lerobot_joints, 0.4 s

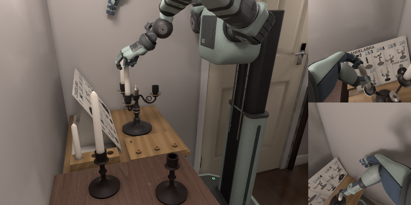R joints 170 -1 14 95 38 -50 67, 518 -206 539, 32 34 -89, 20 -94 -28, 81, tips 13 -10 103, 18 89 104, 3 90 105, -11 90 102. L joints 119 30 72 131 65 32 40, 473 43 330, 19 -52 -83, -94 -34 0, 37, tips 13 -14 104, 20 -64 105, 5 -64 105, -8 -34 55. Torso joints 806. Base. Camera 515 883 515, -16 -91 -38, -98 18 -1
{"right_j1.pos": 170.3, "right_j2.pos": -1.3, "right_j3.pos": 14.1, "right_j4.pos": 95.2, "right_j5.pos": 38.1, "right_j6.pos": -50.0, "right_j7.pos": 67.4, "right_grip.pos": 100, "right_thumb_x.pos": 12.5, "right_thumb_y.pos": -10.4, "right_thumb_z.pos": 103.3, "right_index_x.pos": 17.8, "right_index_y.pos": 89.0, "right_index_z.pos": 104.3, "right_middle_x.pos": 3.3, "right_middle_y.pos": 89.6, "right_middle_z.pos": 105.3, "right_ring_x.pos": -10.6, "right_ring_y.pos": 89.9, "right_ring_z.pos": 102.2, "left_j1.pos": 118.9, "left_j2.pos": 30.0, "left_j3.pos": 71.5, "left_j4.pos": 131.0, "left_j5.pos": 65.2, "left_j6.pos": 31.8, "left_j7.pos": 40.3, "left_grip.pos": 46, "left_thumb_x.pos": 12.8, "left_thumb_y.pos": -14.1, "left_thumb_z.pos": 104.2, "left_index_x.pos": 19.6, "left_index_y.pos": -63.9, "left_index_z.pos": 105.5, "left_middle_x.pos": 5.4, "left_middle_y.pos": -64.2, "left_middle_z.pos": 105.0, "left_ring_x.pos": -8.1, "left_ring_y.pos": -34.0, "left_ring_z.pos": 54.8, "t1.pos": 805.9, "forward.pos": 0.0, "left.pos": 0.0, "turn_left.pos": 0.0}

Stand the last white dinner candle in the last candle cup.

{"right_j1.pos": 170.0, "right_j2.pos": -1.4, "right_j3.pos": 14.0, "right_j4.pos": 95.0, "right_j5.pos": 38.1, "right_j6.pos": -50.1, "right_j7.pos": 67.4, "right_grip.pos": 100, "right_thumb_x.pos": 12.5, "right_thumb_y.pos": -10.3, "right_thumb_z.pos": 103.3, "right_index_x.pos": 17.8, "right_index_y.pos": 89.0, "right_index_z.pos": 104.3, "right_middle_x.pos": 3.3, "right_middle_y.pos": 89.6, "right_middle_z.pos": 105.3, "right_ring_x.pos": -10.6, "right_ring_y.pos": 89.9, "right_ring_z.pos": 102.2, "left_j1.pos": 121.2, "left_j2.pos": 41.1, "left_j3.pos": 73.6, "left_j4.pos": 128.8, "left_j5.pos": 63.0, "left_j6.pos": 25.2, "left_j7.pos": 28.5, "left_grip.pos": 48, "left_thumb_x.pos": 12.8, "left_thumb_y.pos": -13.9, "left_thumb_z.pos": 105.2, "left_index_x.pos": 19.4, "left_index_y.pos": -64.2, "left_index_z.pos": 105.2, "left_middle_x.pos": 4.9, "left_middle_y.pos": -65.2, "left_middle_z.pos": 105.0, "left_ring_x.pos": -8.0, "left_ring_y.pos": -34.2, "left_ring_z.pos": 54.8, "t1.pos": 806.3, "forward.pos": 0.1, "left.pos": -0.1, "turn_left.pos": 0.0}
